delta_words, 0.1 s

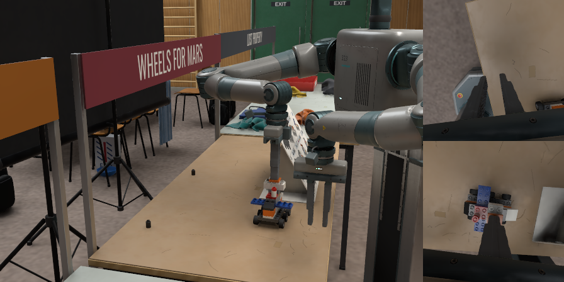R 193 480 1377, 0 100 0, 35 0 94, 0. L 276 522 1135, 0 100 0, -94 0 34, 26. Base. Camera 623, 0 26 97, 100 1 0

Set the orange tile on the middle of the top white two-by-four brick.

R left 4 up 6 tipaway 0 L left 1 B500500500
